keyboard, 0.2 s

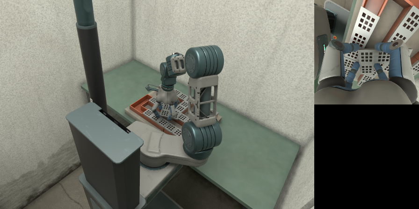R 87 760 804, 1 100 -1, 87 0 50, 67, tips 0 -41 156, 43 0 156, 0 45 157, -43 0 156. Base. Camera 857, 4 66 75, 100 -6 0

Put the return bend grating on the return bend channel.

> a48 w26 e8 x15 middle 0 -1 0
